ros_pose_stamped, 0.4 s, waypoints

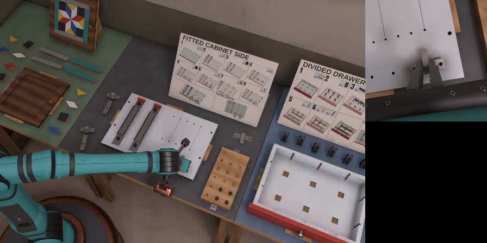R 380 -523 50, 45 -9 -89, -20 -98 0, 13. Camera -249 -678 1425, 51 11 -85, 21 -98 -1
pose: {position: {x: 0.3796, y: -0.5228, z: 0.0499}, orientation: {x: 0.967, y: -0.096, z: 0.234, w: 0.022}}
gripper: {position: 0.0126}

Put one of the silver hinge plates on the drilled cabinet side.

pose: {position: {x: 0.3776, y: -0.5257, z: 0.0422}, orientation: {x: 0.967, y: -0.097, z: 0.232, w: 0.024}}
gripper: {position: 0.0003}
